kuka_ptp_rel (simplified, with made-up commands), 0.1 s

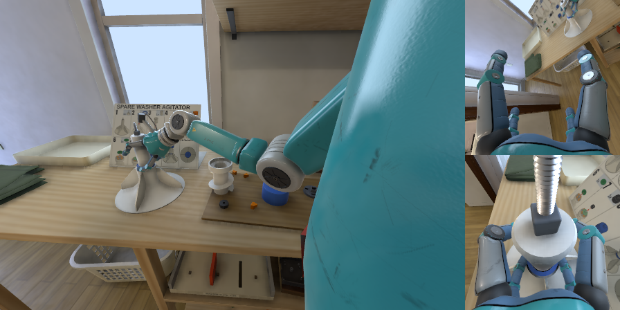R joints 26 20 1 78 -136 51 -73, 643 -295 139, 76 35 -55, -5 -81 -59, 75, tips 0 -44 123, 44 0 123, 0 44 124, -44 0 123. L joints 0 100 22 143 -94 38 -69, 383 254 457, 70 -53 -48, -66 -73 -15, 126, tips 0 73 123, 73 0 123, 0 -73 123, -73 0 123. Torso joints 543. Base. Head -57 26. Camera 127 -76 369, 50 -75 -43, -83 -55 0

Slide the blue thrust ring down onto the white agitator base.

R: PTP_REL {A1 -1.43, A2 0.48, A3 0.17, A4 2.16, A5 0.17, A6 0.63, A7 0.52}
R: GRIP(59.3)
R: SET_middle({middle_x 0.0, middle_y -0.6, middle_z -1.2})
